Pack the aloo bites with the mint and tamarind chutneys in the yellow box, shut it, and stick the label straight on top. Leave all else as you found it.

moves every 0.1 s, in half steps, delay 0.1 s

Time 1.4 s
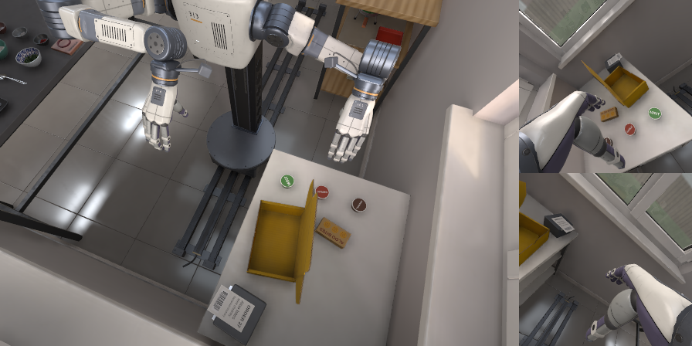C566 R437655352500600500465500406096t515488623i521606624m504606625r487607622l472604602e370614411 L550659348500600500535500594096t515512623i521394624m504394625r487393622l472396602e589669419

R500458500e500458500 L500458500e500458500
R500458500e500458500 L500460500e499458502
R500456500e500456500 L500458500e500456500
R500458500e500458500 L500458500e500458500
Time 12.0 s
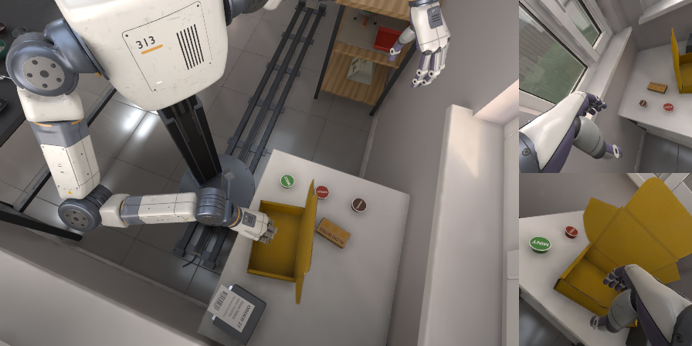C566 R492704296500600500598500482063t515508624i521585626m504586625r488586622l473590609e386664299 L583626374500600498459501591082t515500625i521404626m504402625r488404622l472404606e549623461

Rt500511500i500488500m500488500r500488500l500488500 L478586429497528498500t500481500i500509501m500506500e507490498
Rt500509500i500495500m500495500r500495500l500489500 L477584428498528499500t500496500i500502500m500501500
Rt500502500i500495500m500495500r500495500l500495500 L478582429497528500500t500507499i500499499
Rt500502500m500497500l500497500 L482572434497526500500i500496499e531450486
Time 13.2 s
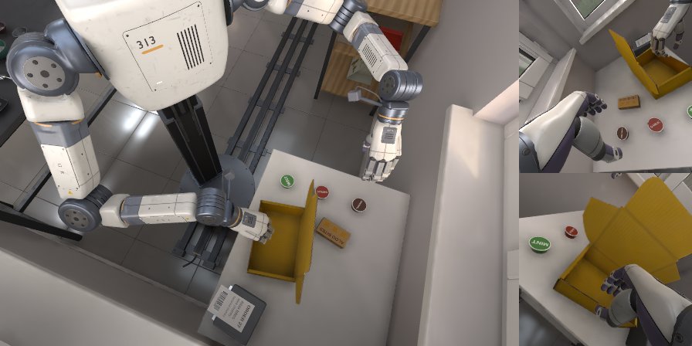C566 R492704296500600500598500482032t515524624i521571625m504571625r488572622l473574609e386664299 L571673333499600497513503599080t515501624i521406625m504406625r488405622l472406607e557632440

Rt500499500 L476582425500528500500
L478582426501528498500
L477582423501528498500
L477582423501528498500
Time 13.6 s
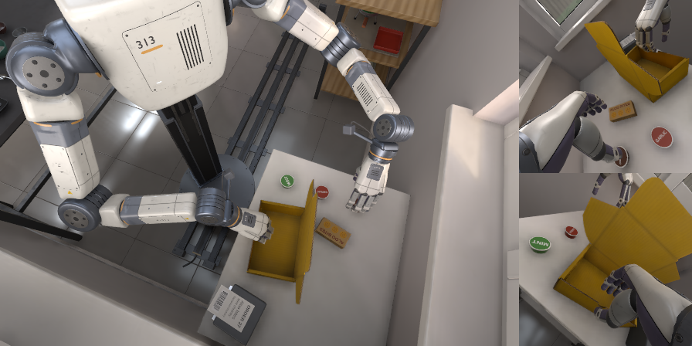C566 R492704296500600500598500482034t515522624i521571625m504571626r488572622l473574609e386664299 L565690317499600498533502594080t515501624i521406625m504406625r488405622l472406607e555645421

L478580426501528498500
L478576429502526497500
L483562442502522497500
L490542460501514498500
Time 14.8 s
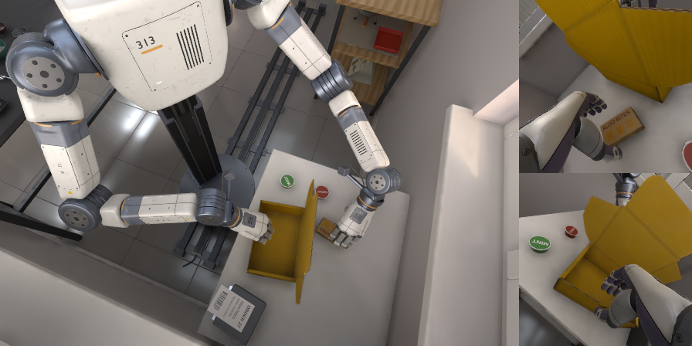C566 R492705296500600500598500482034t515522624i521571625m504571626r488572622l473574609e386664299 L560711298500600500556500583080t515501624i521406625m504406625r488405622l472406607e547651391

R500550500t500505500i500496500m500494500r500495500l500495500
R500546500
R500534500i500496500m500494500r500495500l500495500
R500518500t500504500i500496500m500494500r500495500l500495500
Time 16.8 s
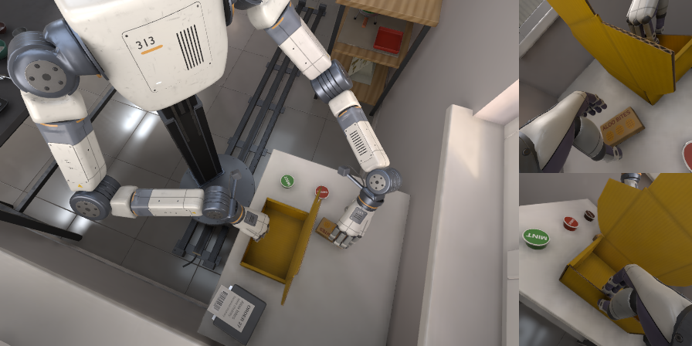C566 R494716301500600500595500470000t515539624i520552625m504551625r488549622l472550609e387669307 L560711298500600500556500583080t515501624i521406625m504406625r488405622l472406607e547651391

R515500536500534500500
R515500536500534500500
R516500535500534500500
R518500533500534500500
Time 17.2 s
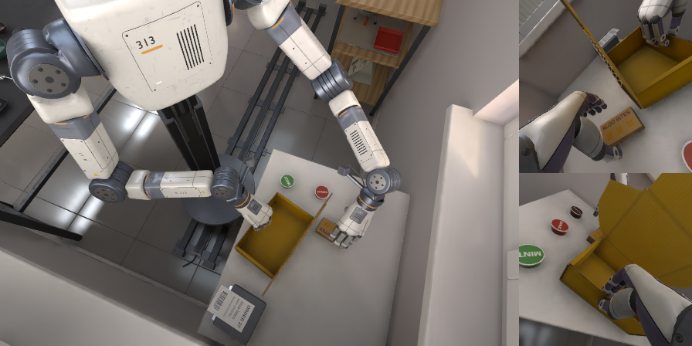C566 R497716309500600500585500447000t515539624i520552624m505551625r487549622l472550609e392675321 L560711298500600500556500583080t515501624i521406625m504406625r488405622l472406607e547651391

R516498529499530502500
R510498520499522502500
R506500512500512500500t500508497i500496498m500498499r500499500
R504502505t500501500i500499500m500499500r500499500
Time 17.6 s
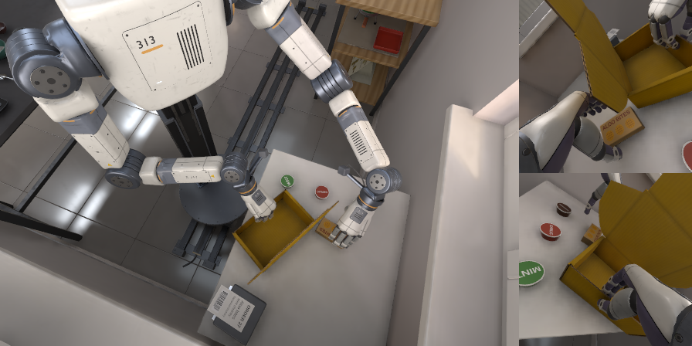C566 R500716314500600500573500432000t515539624i520552624m505551625r487549622l472550609e398677332 L560711298500600500556500583080t515501624i521406625m504406625r488405622l472406607e547651391

R502502501500502500500t500498500i500502500m500502500r500502500l500502500
Rt500496500i500504500m500504500r500504500l500504500
Rt500491499i500511500m500511500r500513500l500511500
Rt500486500i500514501m500515500r500517501l500521500
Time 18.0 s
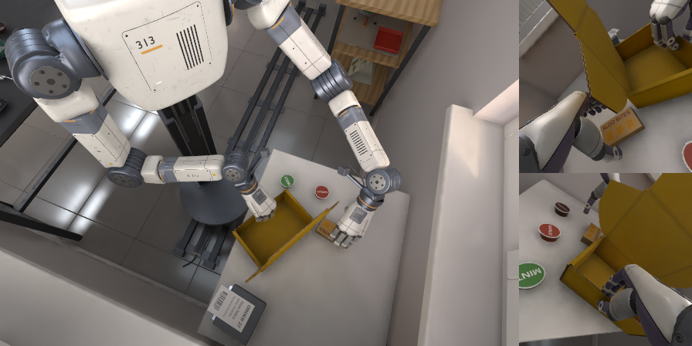C566 R500716314500600500572500431004t515535624i520555624m505554625r487552622l472552609e399678333 L560711298500600500556500583080t515501624i521406625m504406625r488405622l472406607e547651391

Rt500490500m500513500r500513500l500517500
Rr500509500
Ri501502500
R500494500i501501500m499501500 L498504499
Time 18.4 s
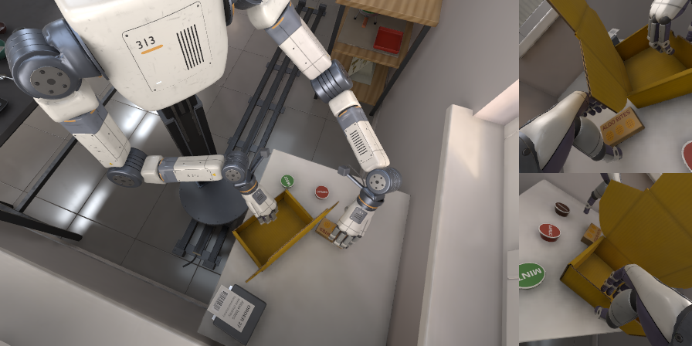C566 R500716314500600500572500431029t515524624i520568625m505568625r487568622l472571609e399678333 L560711298500600500556500583080t515501624i521406625m504406625r488405622l472406607e547651391

R500482500e502498491 L494510495502500501500
R498464499t500502500i500499500r500498500l500499500 L490518493502500504500
R495444494501502496500t500507499i500497499m500499500 L489520494500500500500
R489426484502504494500t500501500i500499500m500501500 L488516496500498497500
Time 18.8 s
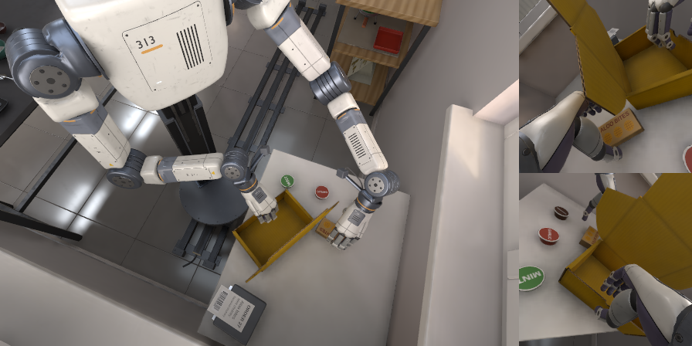C566 R500711314501600500572500431029t515525624i521568625m504569625r487569622l472571609e399677332 L558714297499600500556500583080t515501624i521406625m504406625r488405622l472406607e546652390

R478416466504506491500t500505500i500497500m500499500e487492453 L490508500
R469414447506506489500t500498500i500501500m500500501e475482416
R464422431507506490500t500505499i500498499m500498500e470478420
R464428421509506492500t500498500i500501500m500499500e473480440
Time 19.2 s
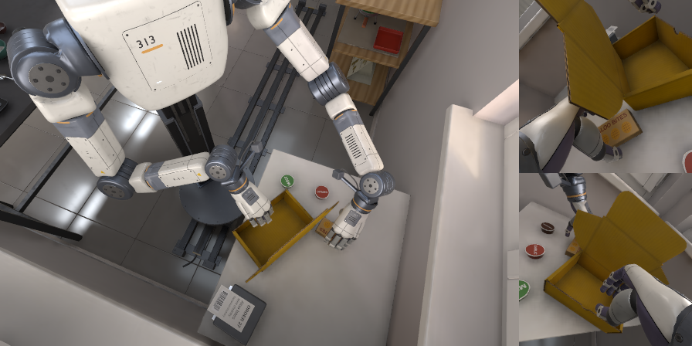C566 R495693306508600503569497428024t515528624i521566625m504568625r487568622l472570609e396676323 L557715297500600500555500583080t515501624i521406625m504406625r488405622l472406607e545653390

R466434415510504490500t500498501
R469440412508504489500
R473446405507504490500
R477452400509504492500
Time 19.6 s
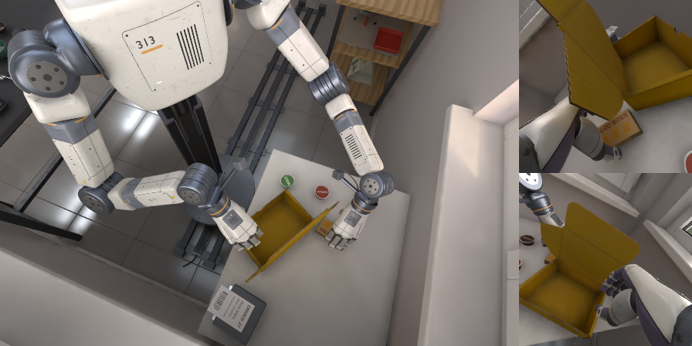C566 R488680288515598509566496425026t515526624i521567625m504568625r487568622l472570609e390671311 L557715297500600500555500583080t515501624i521406625m504406625r488405622l472406607e545653390

R483458395512502491500
R491462396512502491500
R498468399512502491500
R503472410512502491500
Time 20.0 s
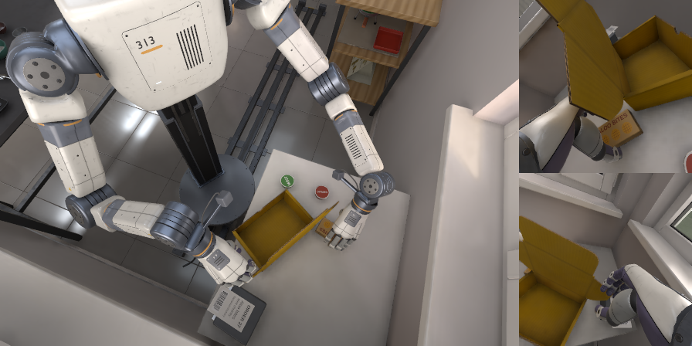C566 R485671267522596516565498424026t515526624i521567625m504568625r487568622l472570609e389666301 L557715297500600500555500583080t515501624i521406625m504406625r488405622l472406607e545653390

R503480432510502493500
R503488460506502495500
R500496483
L500500500
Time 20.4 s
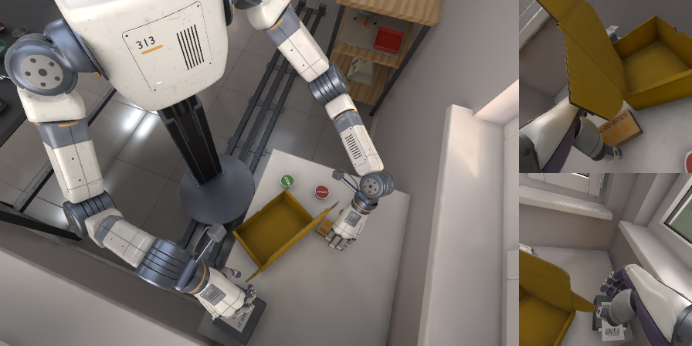C566 R486667255526594522564500423026t515526624i521567625m504568625r487568622l472570609e391661295 L557715297500600500555500583080t515501624i521406625m504406625r488405622l472406607e545653390

hold
hold
hold
hold
L500510500
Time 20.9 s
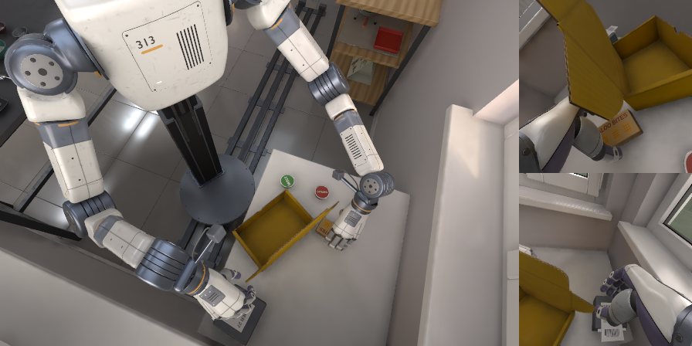C566 R486667255527594522564500423026t515526624i521567625m504568625r487568622l472570609e391661294 L557715297500600500555500583080t515501624i521406625m504406625r488405622l472406607e545653390

L500524500t500493500i500506500m500506500r500506500l500506502
L500540500t500487500i500513500m500512500r500512500l500512502
L500546500t500487500i500512500m500512500r500512500l500513501
L500542500t500488500i500512500m500512500r500512500l500509499
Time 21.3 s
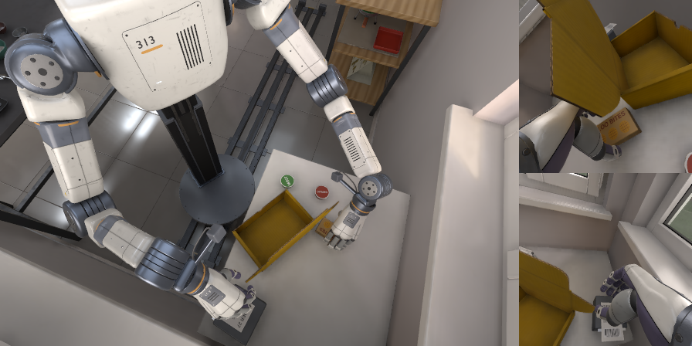C566 R486667255526594522564500423026t515526624i521567625m504568625r487568622l472570609e391661294 L557720297500600500555500583068t515495624i521412625m504411625r488411622l472412610e544654388

L500532500t500489500i500512500m500512500r500512500l500509499
L500518500t500503500i500505500m500509500r500512500l500510500
Lt500497500i500500499m500499500r500501500l500500501
Lt500490499i500501499r500501500l500496500
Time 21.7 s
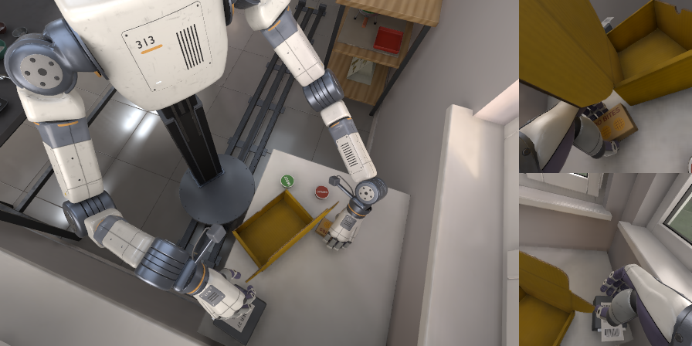C566 R485667255527594522564500423026t515526624i521567625m504568625r487568622l472570609e391661294 L557726296500600500555500583052t515489624i521423626m504423626r487423622l472426609e541655386

Li500501500m500497499l500495500
Lt501488499i500503500m500502499r500500499l500501499
L502496504i500504500l500502500
L504484505i500505500
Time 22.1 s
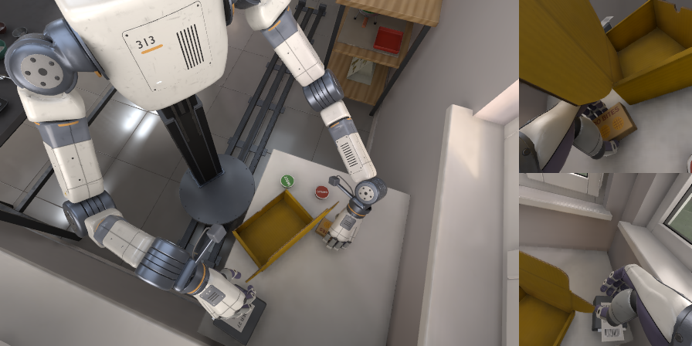C566 R486667255526594522564500423026t515526624i521567625m504568625r487568622l472570609e391661294 L557726297500600500555500583052t515487624i521421625m504420625r487421622l472423609e541655386

L512472514500498500500r500501500
L524462531498494499500
L536458552500492500500
L542452571502490501500
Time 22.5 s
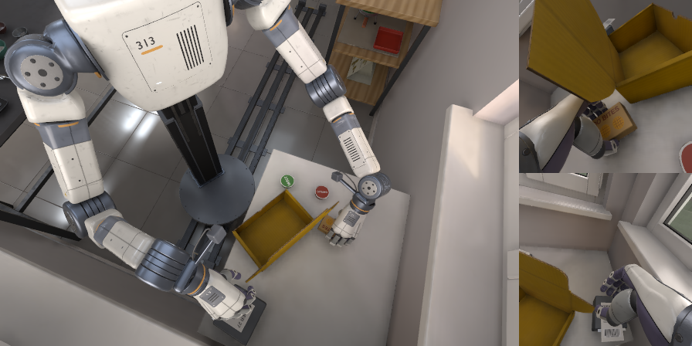C566 R486668254527594522564500423026t515526624i521567625m504568625r487568622l472570609e391661294 L560721300500600500554500584052t516487624i521421625m504420625r487420621l472424609e544654391

L535450583503490502500
L516450589505492504500
L491454588506494505500t499491500
L467458585510498507500
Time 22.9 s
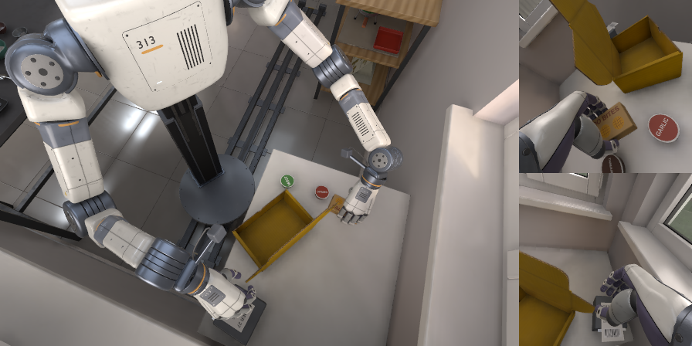C566 R486667255527594522564500423026t515526624i521567625m504568625r487568622l472570609e391661294 L566711316499600502548499588052t516487624i521421625m504420625r487421621l472424609e550651409

L441464569512504511500e511476568
L421466549512510511500
L407474521508514509500
L402478491504518505500
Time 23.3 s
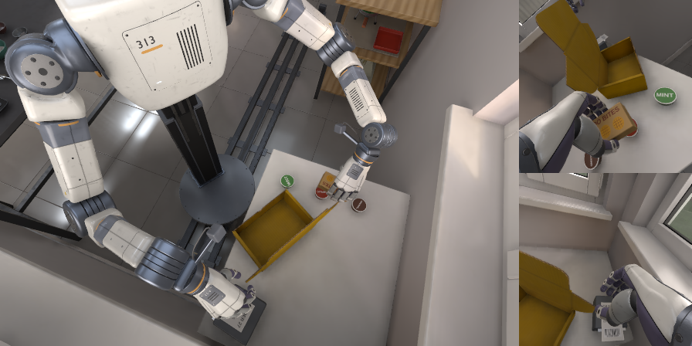C566 R486667255527594522564500423026t515526624i521567625m504568625r487568622l472570609e391661294 L555703332494599509550496586052t515487625i521421625m504420625r487421621l472424609e552647425

L404484465500522503500
L411488446497522500500
L417496433496520499500
L422502427492518497500
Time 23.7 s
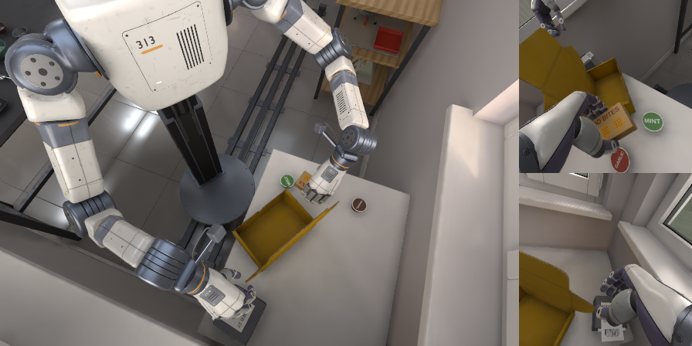C566 R486667255526594522564500423026t515526624i521567625m504568625r487568622l472570609e391661294 L535700327493599511562496578052t515487625i521421625m504420625r487421622l472424609e550650419

L426508425491518496500
L429514425491516496500
L431518426491514496500
L434520431491512496500
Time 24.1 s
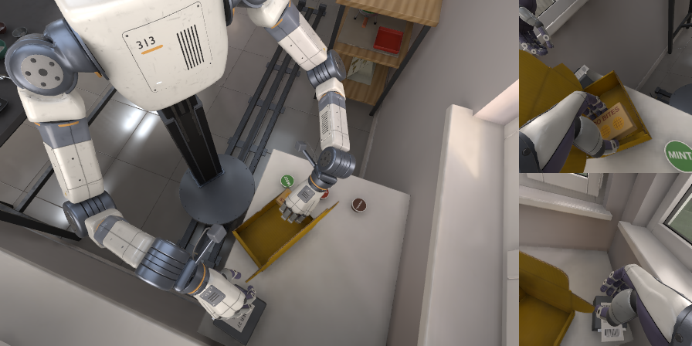C566 R486667255526594522564500423026t515526624i521567625m504568625r487568622l472570609e391661294 L519701311497600506572498570052t515487625i521421625m504420625r487421622l472424609e545656404

L447518443492510497500
L464514461494508498500
L480508480496504499500
L493502492
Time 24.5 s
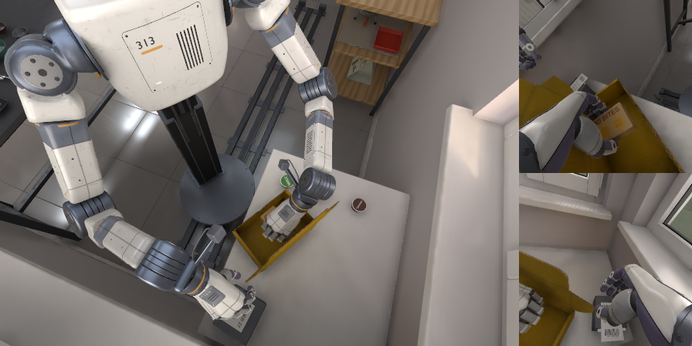C566 R486667255526594522564500423026t515526624i521567625m504568625r487568622l472570609e391661294 L509705300500600502576499565052t515487625i521421625m504420625r487421622l472424609e538659392

L498500499
hold
hold
L500510500
